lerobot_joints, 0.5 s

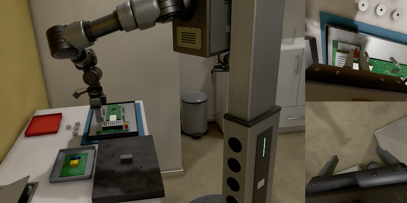R joints 11 10 27 86 20 -101 0, 425 -503 24, 0 0 -100, 74 68 0, 110. L joints 68 49 -103 97 -62 -17 11, 445 366 64, 0 0 -100, 83 -56 0, 14. Torso joints 832. Base. Camera -717 955 645, 73 -57 -37, -63 -77 -6
{"right_j1.pos": 10.7, "right_j2.pos": 9.7, "right_j3.pos": 26.7, "right_j4.pos": 86.2, "right_j5.pos": 19.8, "right_j6.pos": -100.8, "right_j7.pos": -0.1, "right_grip.pos": 100, "left_j1.pos": 68.2, "left_j2.pos": 49.5, "left_j3.pos": -102.9, "left_j4.pos": 96.7, "left_j5.pos": -61.8, "left_j6.pos": -17.2, "left_j7.pos": 10.7, "left_grip.pos": 13, "t1.pos": 831.6, "forward.pos": 0.0, "left.pos": 0.0, "turn_left.pos": 0.0}

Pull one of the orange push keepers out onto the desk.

{"right_j1.pos": 10.7, "right_j2.pos": 9.7, "right_j3.pos": 26.6, "right_j4.pos": 86.2, "right_j5.pos": 19.8, "right_j6.pos": -100.8, "right_j7.pos": 0.0, "right_grip.pos": 100, "left_j1.pos": 71.8, "left_j2.pos": 51.4, "left_j3.pos": -101.7, "left_j4.pos": 96.5, "left_j5.pos": -65.2, "left_j6.pos": -14.0, "left_j7.pos": 9.4, "left_grip.pos": 0, "t1.pos": 831.5, "forward.pos": 0.0, "left.pos": 0.0, "turn_left.pos": 0.0}
